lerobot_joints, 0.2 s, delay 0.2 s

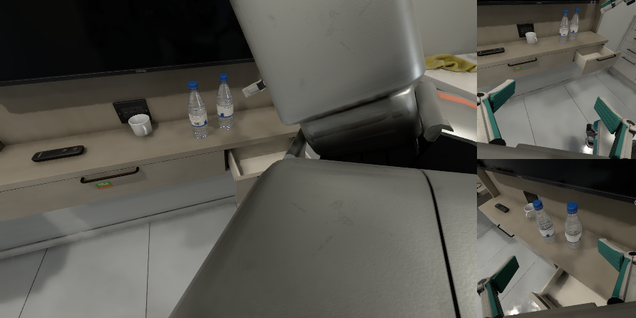R joints 161 8 95 131 60 105 7, 415 -611 999, 81 0 -59, 1 -100 0, 144. L joints 60 49 -30 144 -119 75 -24, 461 71 973, 27 -84 -47, -96 -24 -13, 144. Torso joints 160. Camera 178 -72 1243, 35 -63 -69, -88 -48 0
{"right_j1.pos": 161.4, "right_j2.pos": 8.1, "right_j3.pos": 94.5, "right_j4.pos": 131.5, "right_j5.pos": 59.8, "right_j6.pos": 105.1, "right_j7.pos": 6.9, "right_grip.pos": 100, "left_j1.pos": 60.4, "left_j2.pos": 49.1, "left_j3.pos": -29.8, "left_j4.pos": 143.7, "left_j5.pos": -119.1, "left_j6.pos": 74.9, "left_j7.pos": -23.7, "left_grip.pos": 100, "t1.pos": 159.8}

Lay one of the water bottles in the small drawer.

{"right_j1.pos": 154.1, "right_j2.pos": 11.6, "right_j3.pos": 97.8, "right_j4.pos": 126.3, "right_j5.pos": 64.7, "right_j6.pos": 108.7, "right_j7.pos": 6.4, "right_grip.pos": 83, "left_j1.pos": 60.7, "left_j2.pos": 49.0, "left_j3.pos": -29.8, "left_j4.pos": 143.8, "left_j5.pos": -119.1, "left_j6.pos": 75.0, "left_j7.pos": -23.6, "left_grip.pos": 100, "t1.pos": 159.3}
